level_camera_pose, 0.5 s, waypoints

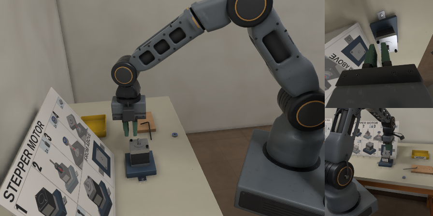R -97 433 678, 0 100 0, 100 0 7, 14. Base. Camera 560, 0 47 88, 100 1 0
R476608420500600500600500507014 B500500500

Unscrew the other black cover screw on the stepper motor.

R475612420500600499562500421014
